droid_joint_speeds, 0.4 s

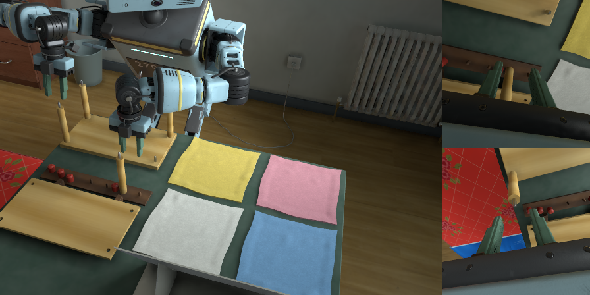R joints 148 42 -90 110 100 -94 67, 510 -181 214, 20 0 -98, -1 100 0, 42. L joints 135 24 -91 85 97 -92 62, 581 107 127, 4 -1 -100, -2 100 -1, 42. Torso joints 263. Base. Camera 1453 595 981, -74 -18 -65, -29 96 7

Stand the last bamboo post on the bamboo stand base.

[0.00, 0.00, 0.00, 0.00, 0.00, 0.00, 0.00, 0.62, -0.10, -0.26, -0.01, -0.66, -0.09, 0.01, -0.40, 0.62, 0.000, 0.000, 0.000, 0.000]
